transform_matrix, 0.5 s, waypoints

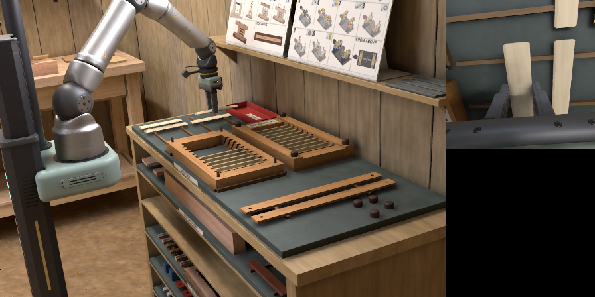R 567 210 88, 1 -7 -100, 0 100 -7, 33. Base. Camera -215 -1687 640, 37 87 -33, 91 -42 -8
matrix: -1.000 -0.004 0.007 0.567 -0.004 0.998 -0.070 0.210 -0.007 -0.070 -0.998 0.088; gripper: 0.033
base: 0.000 0.000 0.000

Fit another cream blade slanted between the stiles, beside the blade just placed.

matrix: -1.000 -0.004 0.008 0.522 -0.006 0.941 -0.338 0.098 -0.006 -0.338 -0.941 0.113; gripper: 0.000
